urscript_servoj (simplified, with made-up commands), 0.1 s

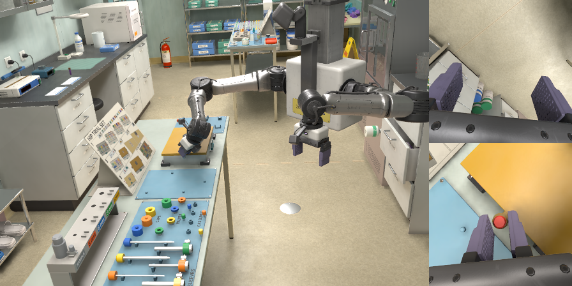R joints 89 39 -102 95 60 -106 134, 572 -310 76, 12 -63 -77, -98 -19 0, 22. L joints 116 57 -104 95 105 -97 37, 525 359 264, 0 0 -100, 0 -100 0, 94. Torso joints 291. Base. Camera 1450 1110 864, -54 -73 -42, -78 62 -8
right: servoj([1.5456, 0.6866, -1.7745, 1.6627, 1.0429, -1.8581, 2.3468])
right: rq_move(194)
left: servoj([2.0325, 0.9877, -1.8199, 1.6570, 1.8328, -1.6892, 0.6535])
left: rq_move(0)
set_torso([0.291])
set_base([0.000, 0.000, 0.0000])

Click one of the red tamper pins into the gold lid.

right: servoj([1.5884, 0.7149, -1.7864, 1.6609, 1.0599, -1.8509, 2.3091])
left: servoj([2.0332, 0.9884, -1.8200, 1.6560, 1.8324, -1.6905, 0.6520])
set_base([0.000, 0.000, -0.0001])
